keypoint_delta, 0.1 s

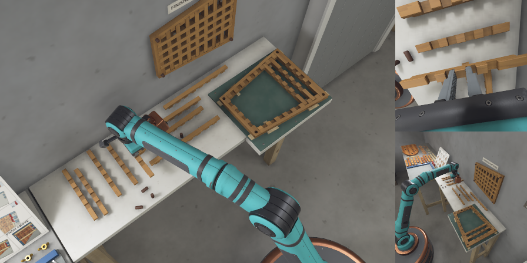R -255 1342 617, 0 100 1, -61 0 79, 20. Camera 1419, -1 89 46, 100 1 0

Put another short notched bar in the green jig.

R560483531488499516512499485
